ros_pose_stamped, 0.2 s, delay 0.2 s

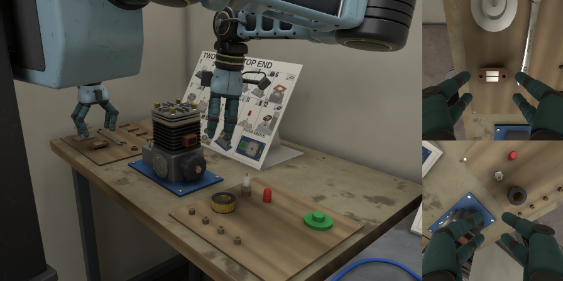R 351 -99 153, -8 10 -99, -77 -64 0, 25, tips 19 -21 131, 19 21 131, -19 21 131, -19 -21 131. L 359 360 63, 0 0 -100, 98 -21 0, 64, tips 18 40 131, 19 -40 131, -19 -40 131, -19 40 131. Base. Camera -278 -561 412, 74 57 -34, 61 -79 0
right_pose: {position: {x: 0.3513, y: -0.0991, z: 0.1533}, orientation: {x: -0.904, y: 0.423, z: 0.060, w: 0.029}}
right_gripper: {position: 0.0252}
right_thumb: {thumb_x: 0.0185, thumb_y: -0.0205, thumb_z: 0.1306}
right_index: {index_x: 0.0186, index_y: 0.0208, index_z: 0.1309}
right_middle: {middle_x: -0.0186, middle_y: 0.0206, middle_z: 0.1310}
right_ring: {ring_x: -0.0186, ring_y: -0.0210, ring_z: 0.1308}
left_pose: {position: {x: 0.3593, y: 0.3599, z: 0.0625}, orientation: {x: 0.777, y: 0.630, z: -0.001, w: 0.001}}
left_gripper: {position: 0.0639}
left_thumb: {thumb_x: 0.0183, thumb_y: 0.0401, thumb_z: 0.1313}
left_index: {index_x: 0.0186, index_y: -0.0399, index_z: 0.1313}
left_middle: {middle_x: -0.0186, middle_y: -0.0399, middle_z: 0.1308}
left_ring: {ring_x: -0.0186, ring_y: 0.0398, ring_z: 0.1309}
base: {forward: 0.0000, left: 0.0000, turn_left: 0.000}

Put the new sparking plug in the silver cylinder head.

right_pose: {position: {x: 0.3556, y: -0.1417, z: 0.1070}, orientation: {x: -0.980, y: 0.199, z: 0.016, w: 0.004}}
right_gripper: {position: 0.0253}
right_thumb: {thumb_x: 0.0185, thumb_y: -0.0206, thumb_z: 0.1306}
right_index: {index_x: 0.0186, index_y: 0.0209, index_z: 0.1308}
right_middle: {middle_x: -0.0186, middle_y: 0.0207, middle_z: 0.1309}
right_ring: {ring_x: -0.0186, ring_y: -0.0205, ring_z: 0.1307}
left_gripper: {position: 0.0641}
left_thumb: {thumb_x: 0.0184, thumb_y: 0.0397, thumb_z: 0.1311}
left_index: {index_x: 0.0186, index_y: -0.0397, index_z: 0.1313}
left_middle: {middle_x: -0.0186, middle_y: -0.0404, middle_z: 0.1307}
left_ring: {ring_x: -0.0186, ring_y: 0.0402, ring_z: 0.1309}
base: {forward: 0.0000, left: -0.0001, turn_left: 0.000}
